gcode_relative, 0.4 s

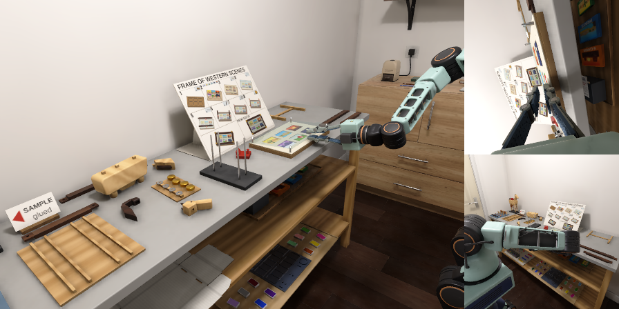R 659 103 45, 98 2 -18, -18 0 -98, 13. Base. Camera 126 1099 477, 63 -65 -41, -74 -67 -6

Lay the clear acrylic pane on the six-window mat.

G91 G1 X-10.9 Y0.2 Z-3.1 A-0.3 B7.3 C-0.1 S13.0
